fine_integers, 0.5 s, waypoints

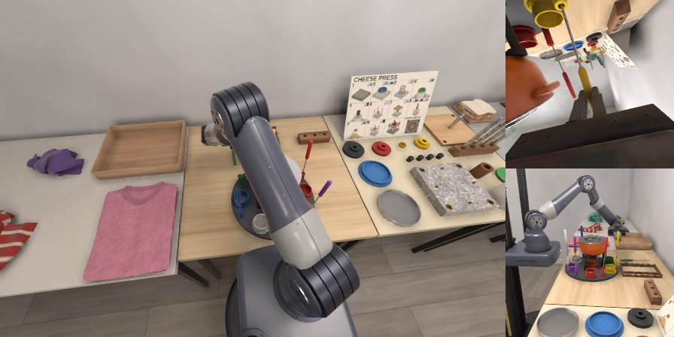R 540 9 211, 0 -99 -17, 100 0 0, 12. Base. Head -7 54. Camera 14 146 764, 58 -7 -81, -12 -99 0
53976,860,21102,13362,13347,-11251,1175,0,0,0,-1203,9495

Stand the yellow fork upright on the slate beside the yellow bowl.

53971,872,20987,13378,13350,-11239,3375,-3,-4,-2,-1210,9493
